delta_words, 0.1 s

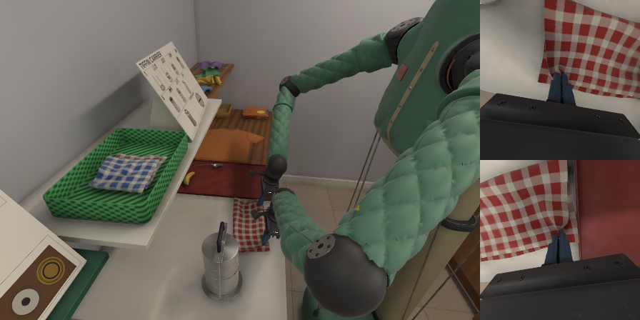R 112 801 892, -26 97 0, -1 0 100, 2. L 113 800 676, -25 97 0, -1 0 100, 2. Base. Camera 827, 1 54 84, 100 -2 0

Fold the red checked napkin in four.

R right 3 down 2 tipaway 0 open 2 L right 3 down 4 near 1 tipaway 0 open 1 B500500500
